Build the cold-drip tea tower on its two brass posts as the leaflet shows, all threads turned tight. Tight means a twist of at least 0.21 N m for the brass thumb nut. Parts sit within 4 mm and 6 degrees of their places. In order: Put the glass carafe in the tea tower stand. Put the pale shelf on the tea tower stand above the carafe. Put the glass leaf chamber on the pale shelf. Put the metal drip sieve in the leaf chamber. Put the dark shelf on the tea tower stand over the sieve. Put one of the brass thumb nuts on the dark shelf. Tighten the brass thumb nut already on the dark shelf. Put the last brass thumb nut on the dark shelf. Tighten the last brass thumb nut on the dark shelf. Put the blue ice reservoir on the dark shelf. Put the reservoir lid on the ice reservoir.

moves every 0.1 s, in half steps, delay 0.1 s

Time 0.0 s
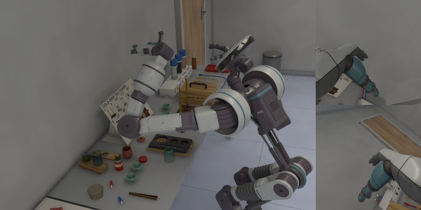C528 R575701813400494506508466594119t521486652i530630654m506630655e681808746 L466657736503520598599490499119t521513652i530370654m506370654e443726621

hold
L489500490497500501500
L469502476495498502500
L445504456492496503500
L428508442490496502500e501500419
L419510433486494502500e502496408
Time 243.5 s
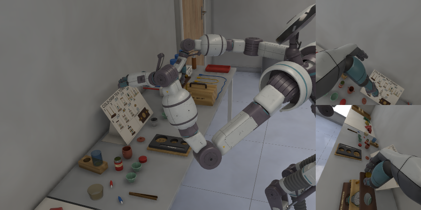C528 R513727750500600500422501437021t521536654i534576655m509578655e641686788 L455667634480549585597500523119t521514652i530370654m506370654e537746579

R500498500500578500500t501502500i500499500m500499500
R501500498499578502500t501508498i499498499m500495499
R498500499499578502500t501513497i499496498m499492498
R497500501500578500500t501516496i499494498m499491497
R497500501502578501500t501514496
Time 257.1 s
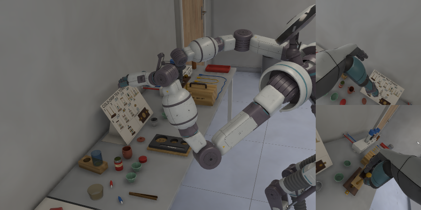C528 R512727751499600500532500595017t522537653i534573654m509578655e611668757 L455667634480549585597500523119t521514652i530370654m506370654e537746579

R500502500499596497500e439444387
R500500500501584498500e448460391 Le500500500
R499498497500552500500e467478429
R499498497500520500500
hold
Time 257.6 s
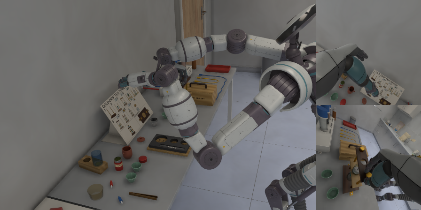C528 R512726751500600500584500554017t521538653i534573654m509579655e601660737 L455668634480549585597500523119t521514652i530370654m506370654e537746579

hold
Rt501509497i499498499m500493497
hold
Rt500505499i500499500m500496499
R500496500500494500500t500500501i500499500m500499500
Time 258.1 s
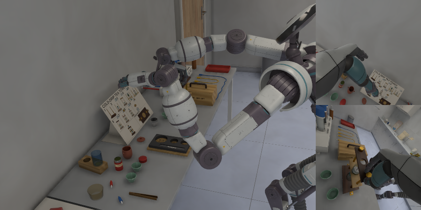C528 R512726751500600500584500554018t521538653i534574654m509579655e601660737 L455667634480549585597500523119t521514652i530370654m506370654e537746579

R501496498500482500500i500499500m500501500e511498523
R501496498500462500500t500499500i500500499e521500545
R500500500498436499500i500501499m500501499e537502571
R500502500498408499500t499499499m500501500e551514597
R498496499499392502500t499495499i500505500m500505500e567512611
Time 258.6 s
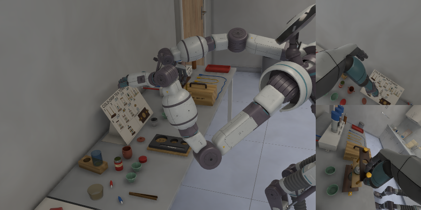C528 R512726751501600500561499579022t521536654i534576654m509581655e608660750 L455667634480549585597500523119t521514652i530370654m506370654e537746579

R501502498498386504500t500493500i499510501m500507500e578514612 Le498502499
R501496498498384504500m500505500
R503502499497384501500t501498500m500501499
R504504500497384501500i500502500m500499500
R504502500497384501500
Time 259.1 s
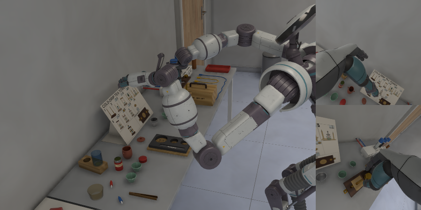C528 R512726750501600501466500594035t521530653i533585655m509586654e628661775 L455667634480549585597500523119t521514652i530370654m506370654e537746579

R504502500497388501500
R504502502497396501500e576530563
R504502502496402503500
R502502501495410502500e551532537
R502504501495418502500
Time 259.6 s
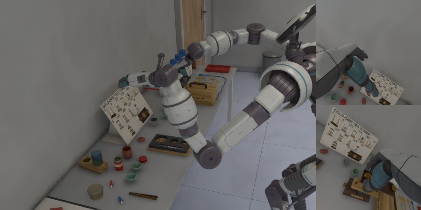C528 R513726750501600502404500529035t522530653i534586655m509586655e645669790 L455667634480549585597500523119t521514652i530370654m506370654e537746579

R501502503496424500500
R501504503497426501500
R499502502497426501500
R499502502496424498500
R500502500496420498500
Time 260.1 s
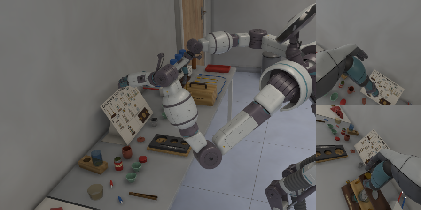C528 R513726750499600501407500463035t522530653i534586655m509586655e645680791 L455667634480549585597500523119t521514652i530370654m506370654e538746579

R500502500498418499500
R500504500498428499500
R501502498498458499500
R501502498499484497500
R502502501499498497500
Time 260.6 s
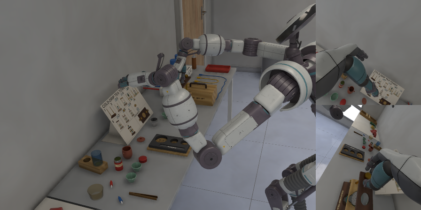C528 R514726750499600500440500420035t522530653i534586655m509586655e637687785 L455668634480549585597500523119t521514652i530370654m506370654e538746579

R500500500
Rt500502500i500497500m500496500
R498504499501506498500t500504500i500495500m500494500
R498506499500510500500i500495500
R501504498500510500500t500504500i500495500m500494499
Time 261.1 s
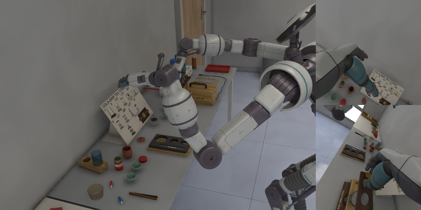C528 R514726750500600500438500421029t522533653i534582655m509582655e637687785 L455667634480549585597500523119t521514652i530370654m506370654e538746579

R502502501500512500500t500503500i500495500m500494499
R500500500500520500500t500503500i500495500
R500500500500534500500t500503500i500495500m500500499
R500500500500554500500t500499500i500495500m500501500e540474528
R500500500500572500500t500499500i500495500
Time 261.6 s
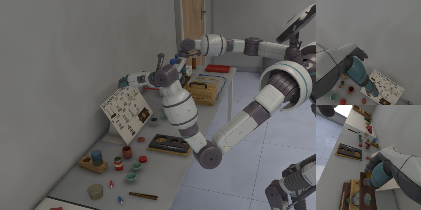C528 R513727750501600500424501435021t521535653i534575655m509579655e642685788 L455667634480549585597500523119t521514652i530370654m506370654e538746579

R500500500500578500500t501504499i500499499m500497499
R499500502499578502500t501510498i499497498m500494498
R496502503501578503500t501514497i499495498m499492497
R496500503502578501500t501513497i499494498m499492497
R497500501502580501500
